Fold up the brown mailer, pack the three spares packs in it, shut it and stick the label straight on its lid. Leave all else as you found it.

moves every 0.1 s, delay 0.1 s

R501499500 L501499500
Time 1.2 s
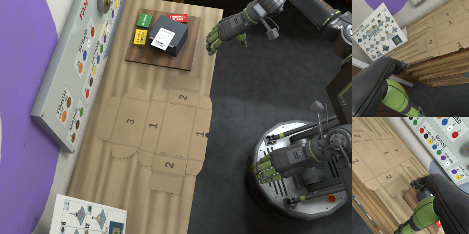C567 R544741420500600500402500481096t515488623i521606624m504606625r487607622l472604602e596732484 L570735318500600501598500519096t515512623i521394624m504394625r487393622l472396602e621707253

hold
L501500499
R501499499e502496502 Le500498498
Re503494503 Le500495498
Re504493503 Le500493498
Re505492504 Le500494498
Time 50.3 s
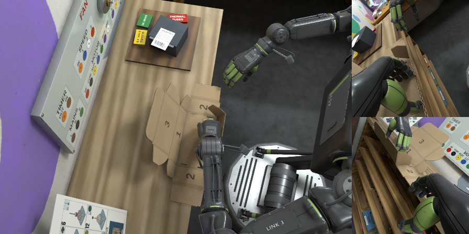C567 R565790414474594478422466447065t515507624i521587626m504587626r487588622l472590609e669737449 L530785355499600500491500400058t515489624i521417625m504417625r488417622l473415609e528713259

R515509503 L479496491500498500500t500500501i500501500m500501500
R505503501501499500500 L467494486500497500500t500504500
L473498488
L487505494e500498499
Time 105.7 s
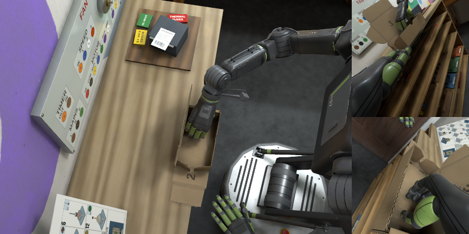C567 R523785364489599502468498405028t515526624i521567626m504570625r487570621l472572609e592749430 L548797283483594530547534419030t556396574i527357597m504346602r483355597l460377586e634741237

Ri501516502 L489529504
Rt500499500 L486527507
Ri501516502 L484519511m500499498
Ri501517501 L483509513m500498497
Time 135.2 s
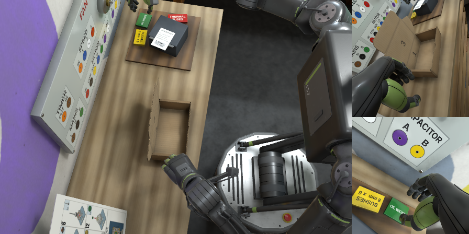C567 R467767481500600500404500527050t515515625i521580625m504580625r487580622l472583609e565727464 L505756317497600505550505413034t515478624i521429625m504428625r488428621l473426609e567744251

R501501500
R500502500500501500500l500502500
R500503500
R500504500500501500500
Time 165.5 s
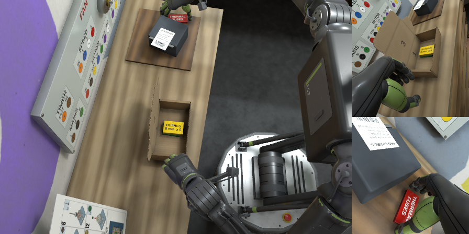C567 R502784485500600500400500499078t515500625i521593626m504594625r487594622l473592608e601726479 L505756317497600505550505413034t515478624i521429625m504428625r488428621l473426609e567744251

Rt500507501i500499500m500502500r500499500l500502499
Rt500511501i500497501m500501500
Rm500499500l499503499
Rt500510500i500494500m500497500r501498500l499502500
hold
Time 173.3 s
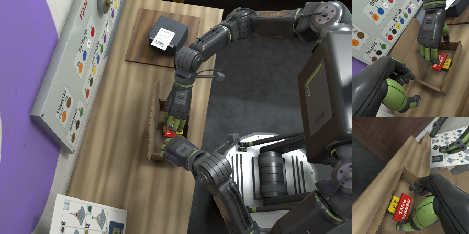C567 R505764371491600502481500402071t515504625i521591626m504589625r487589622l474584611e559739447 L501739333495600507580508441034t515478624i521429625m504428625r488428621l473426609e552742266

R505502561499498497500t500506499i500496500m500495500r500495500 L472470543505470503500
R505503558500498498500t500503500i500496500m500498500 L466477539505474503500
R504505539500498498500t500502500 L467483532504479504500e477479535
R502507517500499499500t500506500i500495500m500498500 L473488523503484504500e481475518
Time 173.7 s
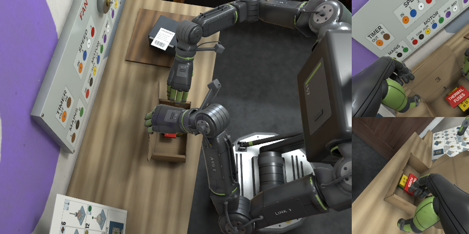C567 R507765394494600501484500401062t515508624i521585625m504585625r487585622l474584611e569735461 L488729351488599510596514477034t515478624i521429625m504428625r488428621l473426609e539734286

R500511503t500502500i500499500m500499500 L483493510502490502500e488481504
R501514498t500499500 Le495491498
R502513498t500498500m500501500 L500499499
R501510499
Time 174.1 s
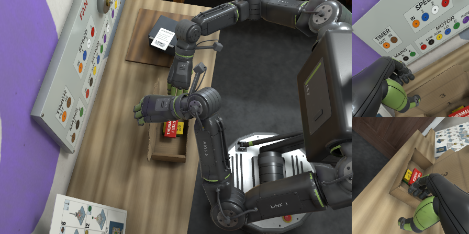C567 R507770395495600501484500401059t515510624i521584625m504584625r487585622l474584611e570736461 L483727354485598510598516486034t515478624i521429625m504428625r488428621l473426609e535729287

R501506500
L500500499
hold
hold
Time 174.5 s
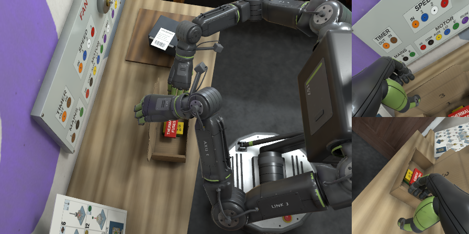C567 R507771395494600499484498401059t515510624i521584625m504584625r487585622l474584611e571737461 L483727354485598510598516485034t515478624i521429625m504428625r488428621l473426609e535729287

hold
Ri500501501
hold
L500499498
R501506500
hold
Ri500501500
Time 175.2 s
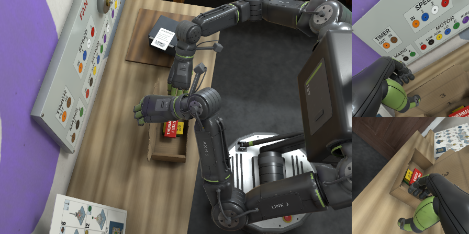C567 R507771395494600499484498401060t515510624i521584625m504585625r487585622l474584611e571737461 L483727354485598510598516485034t515478624i521429625m504428625r488428621l473426609e535729287

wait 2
L500508499t500495500i500505500m500504500r500505500l500505500
L498517499
L497524500m500504500
L497525500t500497499m500501500r500505500l500505500
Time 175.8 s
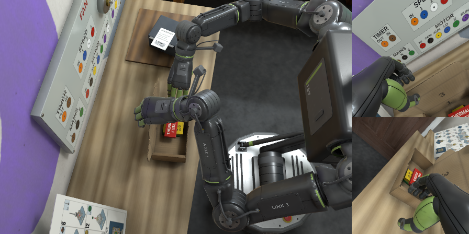C567 R507771395494600499484498401060t515510624i521584625m504585625r487585622l474584611e571737461 L482732354485598510598516485026t515474624i521433625m504432625r488433621l473430609e537732286

L497518499t501489497i500506498m500502499l500505500
L498509499t500497500i500505500m500504500r500505500l500505500
L498503499r500505500l500505500
L499501499501501501500t499501502i500502501m500503501r500505500l500505500
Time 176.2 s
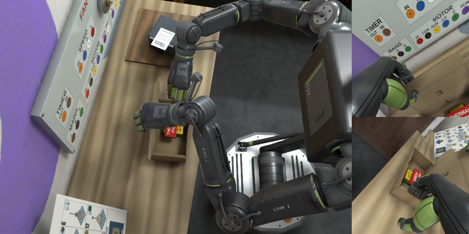C567 R507771395494600499484498401060t515510624i521584625m504585625r487585622l474584611e571737461 L481739354485598510598516485016t516468623i521438625m504435625r488438622l472436609e539735285

L499500499t500498500i500504500m500504500r500505500l500505500
Ri499501500 L499500499500500501500t500496500i500505500m500505500r500505500l500505500
Lt500495500i500505500m500505500r500505500l500505500
L500499500500500502500i500505500m500505500r500505500l500505500
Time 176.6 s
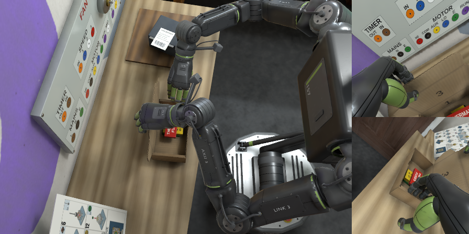C567 R507771395494600499484498401060t515510624i521584625m504584625r487585622l474584611e571737461 L480740354484598510597518485010t515466624i521442625m504440625r488445622l472443609e540735284

L500500500501500505500t500496500i500505500m500505500
Ri499502501 L501501499501500508500t500495500i500505500m500505500e505505492
Rm500499500 L502502499502500516500t499500500m500505500
L503504499503500523500t500494498i500504498m500501499r500501499l500503500
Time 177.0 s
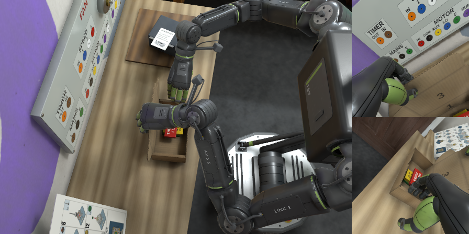C567 R507771395494600499484498401060t515510624i521584625m504585625r487585622l474584611e571737461 L480739354474596511595527485001t515463625i521447626m504446625r488448622l472446609e542738281

L503506499503500526500t502484494i499509496m500502498r500502499l500501500
Rm500501500 L502508499503500526500t503474489i499513494m500503497r500503499l501501500e525521484
Ri500502500m500501500 L503510499503500526500t503474488i499513494l502503499e527521486
L503512499503499526500t503475489e529523490
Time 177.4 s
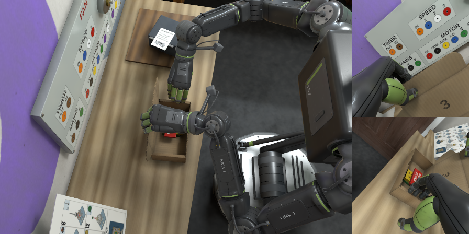C567 R507771395494600499484498401059t515510624i520584626m504584625r487585622l474584611e571737461 L479741354441579515578561487000t515462624i522447625m504448624r487449622l472446610e552747274

L503515500504499526500i498514494m500504498r501504498e531524494
L502518500504500526500t502477490r501505498e531523497
L498524500503500523500e526519502
L493529501502500519500e518514507
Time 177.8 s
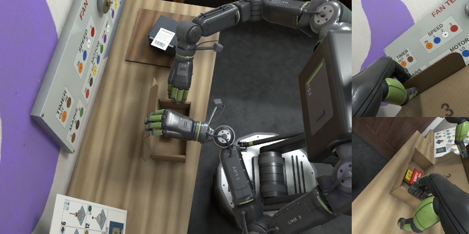C567 R507771395494600499484498401060t515510624i520584625m504585625r487585622l474584611e571737461 L480744353415550517549586490000t515460623i522447626m504447624r487448622l472446610e564755273

Ri501502500 L491528501501500511500e508508508
L491522501501500504500t502484494i498512495r501505498
L496512501501500499500t501494498i499504498m500502499r500502499l499499500
L503502500500500496500t500500499i500499500m500499500r500499500l499497501
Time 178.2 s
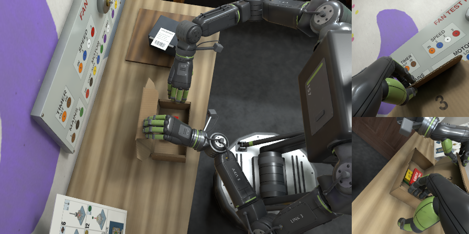C567 R507771395494600499484498401060t515510624i521584625m504585625r487585622l474584611e571737461 L477750354409536518535593491000t515460624i521447626m504446624r487448622l474449609e565757275

L511491499500500493500t500502499i501497500m500497500r500497500l499494501
L517482498499500490500t500504500i501496500m500496500r500496500l500494500
L520480497499500488500t500515501i500488499m500487500r500482499l500483500
L523479496499500488500t500513501i499486500m500487501r501484499l500485500
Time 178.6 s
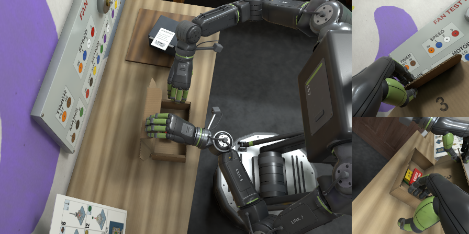C567 R507771395494600499484498401060t515510624i521584625m504585625r487585622l474584611e571737461 L482746354413546518545589490007t515464623i522442626m503442624r487443622l473442609e566757272

Rm500499500 L529478496499500492500i499490500r501491499e499497495
L532477496i500497500l500496499e501499496
L527481496e503501498
Ri499502501 L518487497l500499500e503501499
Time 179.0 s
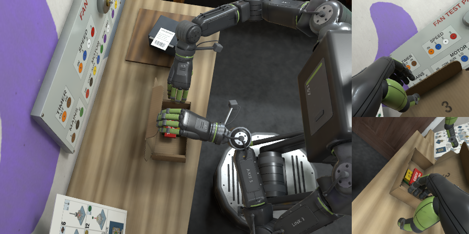C567 R507771395494600499484498401060t515510624i521584625m504585625r487585622l474584611e571737461 L494737352418555517553584489030t515475624i521430625m503430625r488430621l473429609e567757270

L509493498
hold
hold
hold
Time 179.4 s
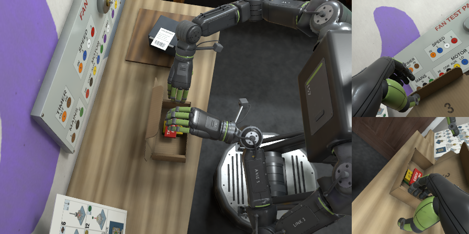C567 R507771395494600499484498401059t515510624i521584626m504584625r487585622l474584611e571737461 L498735352418554517553584489030t515476624i521431625m503430625r488430621l473428609e567757270

hold
L500500500
Ri500503500
L499500500
hold
Rl499503499 L500499499
hold
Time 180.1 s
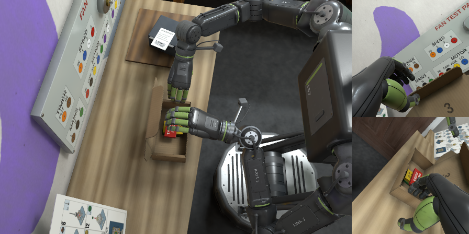C567 R507771395494600499484498401059t515510624i521584626m504584625r487585622l474584611e571737461 L498735352418554517553584489030t515476624i521431625m503430625r488430621l473428609e567757271

R501504499i500502500 L501501497501500499500t500502500i500498500m501498500r500498500l500498500
R501497499 L501507484504498495500
R501488499t500506500i500496500m500494500r500494500l499502499 L501515468507496491500m500499500
R501479500501502499500t500512500i500489500m500488500r500488500l499495498 L503525448512494484500e526492460
R501475502500505497500t500511500i500489500m500489500r500489500 L505532434518493479500e534482447
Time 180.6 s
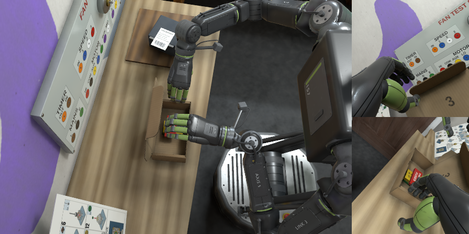C567 R506768395495600500484499401054t515513624i521583626m504580625r487581622l473583611e569736461 L498740343423561518562579497034t515477624i522429625m504429625r488428621l473426609e574756261

R502477508499514492500t500504500i500495500m500495500r500495500l499496498 L504534431523494476500e537472442
R502480515496525487500t500503500i500495500m500498500r500498500l499498499 L502530439525495476500e532465446
R503483521491535482500i500497500l500496500 L497519460526497477500e518469463
R503485524487541479500 L488510481528500479500e504477479
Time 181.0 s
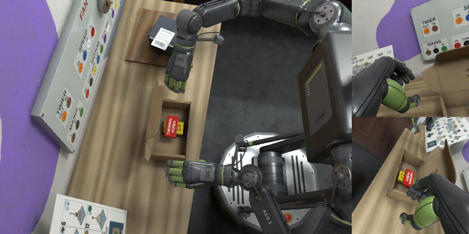C567 R508759399509599495458499409036t515521625i521573626m504572625r487573622l472577609e572732465 L499754316445575536583549526034t515477624i522429625m504429625r488428621l473426609e587742239

R503488524483543481500 L469504497532503481500e487485492
R503491520481543483500 L453500503535505483500
R499495514479541487500 L450497505532506488500
R493497508478541490500 L457498504525505494500
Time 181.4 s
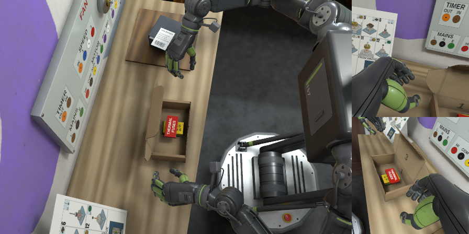C567 R509754407521589459412499452034t515522625i521572626m504572625r487572622l473574609e587731473 L485755316466560572593509536034t515478624i522429625m504429625r488428621l473426609e579737238

R483499504476542494500e530512501 L475498502514503498500
R474500503475543498500e524524491 L492499501
R469500501475541502500e517536478
R467500500478538505500e510548463 L502500501500500500500
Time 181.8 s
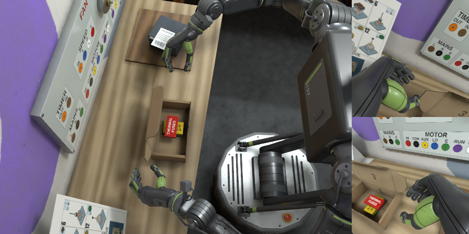C567 R499753408490567426401499513034t515522625i521572626m504572625r487572622l473574609e597740470 L476754317471547583594500533034t515478624i522429625m504429625r488428621l473426609e574736239

R472501499483530506500
R480501499489521505500
R490500499495511503500
hold
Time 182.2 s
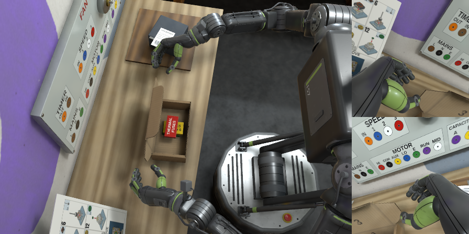C567 R487753408456547424413500550034t515522625i521572626m504572625r487572622l473574609e599755455 L476754317471547584594500533034t515478624i522429625m504429625r488428621l473426609e574737240

hold
hold
hold
hold
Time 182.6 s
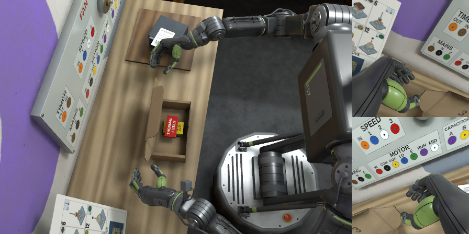C567 R487753408455547424414499551034t515522625i521572626m504572625r487572622l473574609e599755455 L476755317471547583594500533034t515478624i522429625m504429625r488428621l473426609e574737240

hold
hold
L502499501
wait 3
R499499493t500503500i500497500m500499500r500499500l500499500 L501498507t500497500i499502500m500501500r500501500l500501500
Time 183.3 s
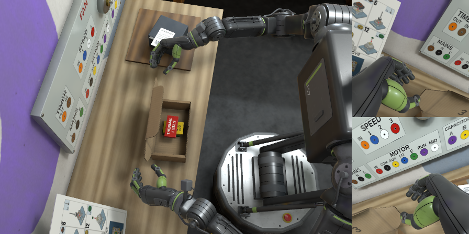C567 R487753408455547424414499551034t515522625i521572626m504572625r487572622l473574609e599755455 L476755317471547583594500533034t515478624i522429625m504429625r488428621l473426609e575737240

R497499485t501508498i500495499m500498499 L500498515t501492499i499504499m500502499
R495500477t500501500i500499500m500499500 L500499522t500500501i500501500m500501500
R494500473t500503500i500495500m500495500r500495500l500495500 L499499525t500497500i500504500m500504500r500504500l500505500
R495499478 L500499521t500497501r500504500
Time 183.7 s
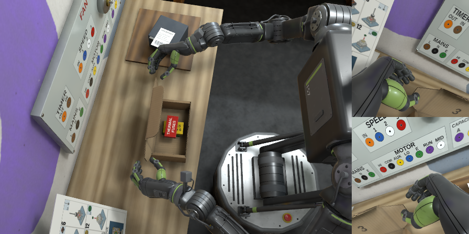C567 R484753400455547424414499551027t515526624i521568626m504569625r487570622l473572609e595759448 L476755326471547583594499533028t515474624i521432625m504431625r488430621l473428609e572742246

R498499486500501500500t500503500i500495500m500495500r500495500l500495500 L501498513t500495500i500504500m500504500r500504500l500505500
R500499493500502500500t500503500i500495500m500495500r500495500l500495500 L502498506499498501500t500496500i500504500m500504500r500504500l500505500
R502499497500504500500t500503500i500495500m500495500r500495500l500495500 L502499502499496500500t500495499i500504500m500504500r500504500l500505500e501506506
R503499499501506499500t500503500i500494500m500495500r500495500l500495500 L503499501499494500500t500495500i500504500m500504500r500504500l500505500e503509508
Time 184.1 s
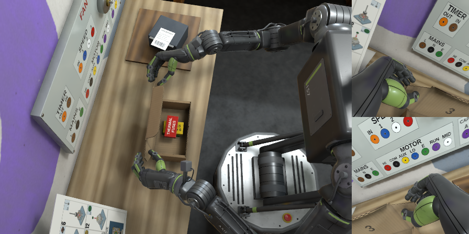C567 R483753396453547426415499553016t516530624i521561626m504562625r487563622l473565609e593762443 L476755329469548582593500536017t515468624i521437625m504436625r488436621l473435609e571745249

R503499499501508499500t499503500i500494500m500495500r500495500l500495500 L503498501499492500500i500504500m500504500r500504500l500505500
R503498499501510499500t499504500i500494500m500495500r500495500l500495500 L503498500499490499500t500497500i500504500m500505500r500504500l500505500
R504499499501511499500t500504500i500494500m500495500r500495500l500495500 L504498501499489499500t500496500i500505500m500505500r500504500l500505500
R505498499501511500500t500504500i500495500m500495500r500499500l500495500 L504498501499489500500t500495500i500505500m500505500r500505500l500505500
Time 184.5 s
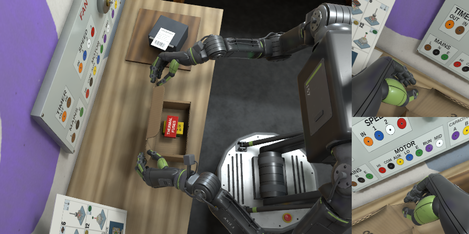C567 R484753396444549434424500565006t515534624i521554626m504556625r487558622l473559609e595766434 L477754329458549576588500548007t515464624i521442625m504442625r488441621l473441609e573751255

R505498498501510500500t500499500m500495500l500495500 L505499501499489500500t500498500i500505500m501500500r500505500l500505500
R506499497500510500500t500504499i500497499m500499499r501498499l500493500e504506480 L507498502500490500500t500501500i500505500r500505500l500504500
R508499496500510500500t501511496i499494497m500499498r501497499l500494500e504504486 L509498502500490500500t500495498i500501499m500503499r500501500l500503500
R510498495500510500500t502517494i499492496m500498497e504503490 L510498503500490500500t501488496i500504498m500506498r500502499
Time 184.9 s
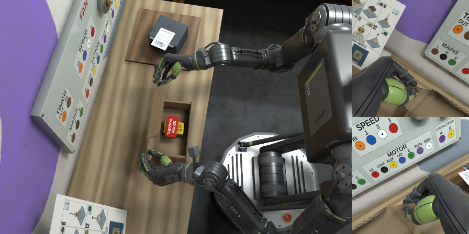C567 R486753395434550443434500575003t514535624i521550625m504554625r488558622l472551609e597769425 L479754329447550568579500561004t515464625i521447626m504442626r487444622l473447609e576757263

R511498493500509500500t503517494m500496498r500496498e503502493 L511498505501491500500t502481494i500506497m500507498r501503499e505510516
R511498491500509500500t503515495e501501493 L512498507501491500500t502482493i499507497
R510498489500509500500i499492497e499501491 L512497509500491500500t502484494m500507497r501504498
R509498487500508500500t503512496i499490496m501495498e498502489 L511498512500492500500i499509496m500508496l500501500
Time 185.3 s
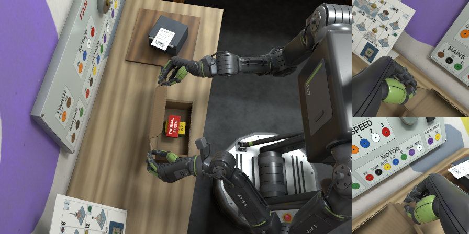C567 R490752393427550453446499584000t514539623i521552625m504554625r487557621l472549609e598770422 L483754331438551560569500572000t515458623i521446625m504442626r487443622l473448609e579762270

R507499486499506500500i499488496e498502489 L510498514501494500500t503487495
R506499485499505500500e497501490 L509499514501495501500r500502499
R505500485500503500500e497500492 L508499514501497501500
R506501487500502500500e498500497 L509500512501498500500i499511496m500503499r500499501
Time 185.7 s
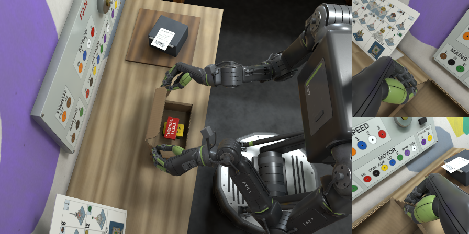C567 R492752388423550460453500589000t515539623i520552626m505552624r488555620l472549609e597770418 L486754335432550554563501578000t517459624i521444625m504447624r488447620l473448609e580765278

R509502488e501500502 L511502511t500486494i499510496m500501500
R514505488500499502500i500486494m500498499r500501501e506500509 L516506510501501502500
R517509488500499503500t501511496i500488495e510499514 L519509510501502503500
R516512490500498503500e513500512 L518512509500502502500
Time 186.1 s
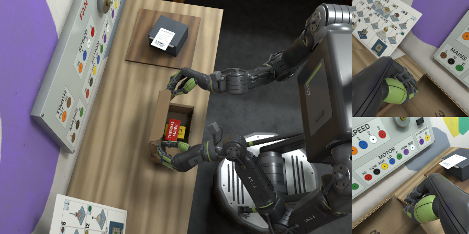C567 R497754385421547461455498590000t516538623i521553626m505552624r487556621l472549609e599770421 L492755337430547553561501579001t518459624i520442626m504445625r488446621l473448609e585767279

R512513491501498502500e515500506 L514513509500502502500t498486495i500513496r500501500
R509513492501498503500m499500500r500499500e515501503 L510514506500502503500t497491497i500512496
R507512493500498503500 L508513506500503504500
R506513494500498503500 L506513506500503503500t497491496m500501499
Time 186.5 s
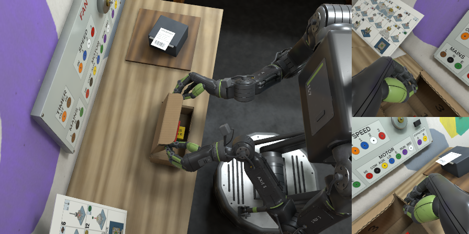C567 R502757383418543462455495589000t516538623i520554626m504552624r487555621l472549609e606770423 L497758338427543553561505579000t520454622i521441626m504448624r488447621l473448609e592768278

R504513495500498502500e516500497 L505512506500502502500
R503513496501498502500 L505512506500502502500
R503513496501499502500t499512496r500499500 L504511505500503502500
R504514499500499501500 L504512503500503502500
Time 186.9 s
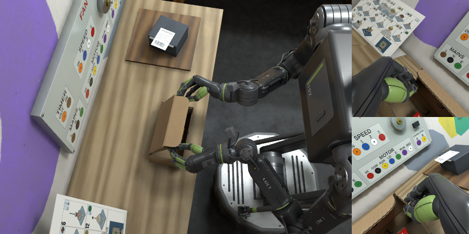C567 R504760383416538462456492589000t516538623i521554627m504553624r487555621l472549609e612770423 L499762338425539553560508579000t521453622i521440627m504448623r488447621l473448609e597768277

R504515502500498501500 L504512500500503502500
R505515504t497510496i499485494m501498499r500499500 L504512498500502501500
R505512506501499500500t495511496i499483493 L503510497499502501500
R503509505 L502508499
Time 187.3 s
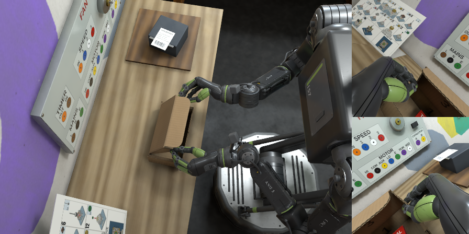C567 R506762384415535461456490589000t518538624i520554626m504553624r487553621l472549609e616769425 L501765336424536554561509579000t520451621i521442626m504448623r488447621l473448609e601768274

Lt497497499i499511497m500500501
Lt497502501i500508498m500498502
Rt494513495i499485494m500500501r500499500 Li500507498m500498501l499498500
Lt497499499i500508497m500499500
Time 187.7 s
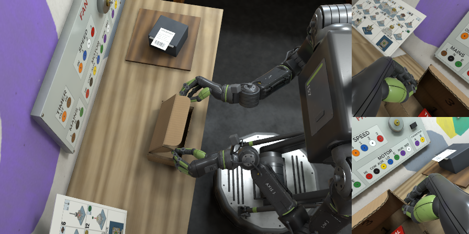C567 R506763384415535462456490589000t518537624i520553626m504552624r487553621l472549609e616769425 L501766336425537555562510578000t518454623i521444626m504447624r488447621l474448609e601768273

Lt498496498m500501499
R500500501500500500500 Lt499495498i499508497
Rt493513495r500499500 Lm500501500l499501500
R500501500 Lt499498500i500506498m500500501
Lt499499500
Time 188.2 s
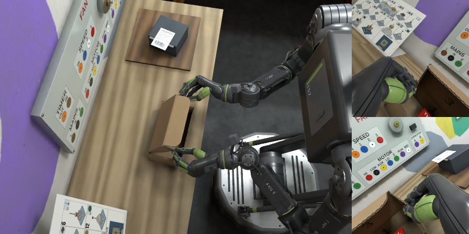C567 R506762385414535462457490590000t515538624i519553626m504553625r487552621l472549609e616769425 L501766336425537555562510578000t517454622i521444626m504447624r488447621l473448609e601768273

Li500505498
Lt499500500i500504499m500499500r500499500
R500505498t496512495m500499499r500499500 Lt499501500i500503499
R500509497500498498500 L500499501
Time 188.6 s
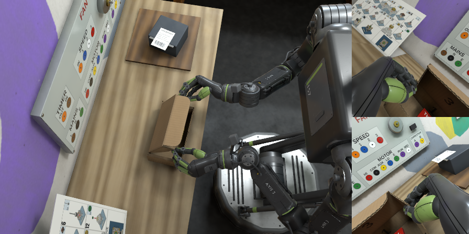C567 R506762385414535462457490590000t515538624i519553626m504553625r487551621l472549609e616769425 L501766336425537555562510578000t516456623i521445626m504447625r488446621l473449609e601768273

R501512496501497497500
Rt496511496i501487495r500499500 Lt500496499i499505499m500501500
hold
R500509496500499497500 Lt500498500i500504499m501500500
